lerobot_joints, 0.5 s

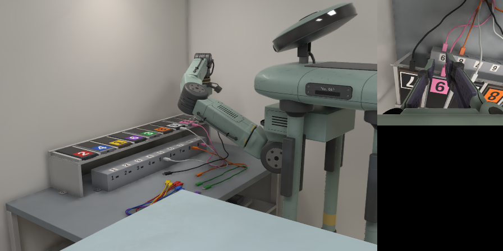R joints -20 116 80 75 -113 -104 -77, 745 -207 174, 2 -2 -100, -30 96 -2, 22. Torso joints 585. Base. Camera -461 1153 570, 67 -70 -23, -73 -69 -2
{"j1.pos": -20.3, "j2.pos": 115.5, "j3.pos": 80.3, "j4.pos": 75.1, "j5.pos": -112.6, "j6.pos": -103.6, "j7.pos": -77.1, "grip.pos": 18, "t1.pos": 585.4, "forward.pos": 0.0, "left.pos": 0.0, "turn_left.pos": 0.0}

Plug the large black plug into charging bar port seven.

{"j1.pos": -42.8, "j2.pos": 116.1, "j3.pos": 75.2, "j4.pos": 92.0, "j5.pos": -117.1, "j6.pos": -100.3, "j7.pos": -92.2, "grip.pos": 18, "t1.pos": 586.0, "forward.pos": 0.2, "left.pos": 0.0, "turn_left.pos": 0.0}
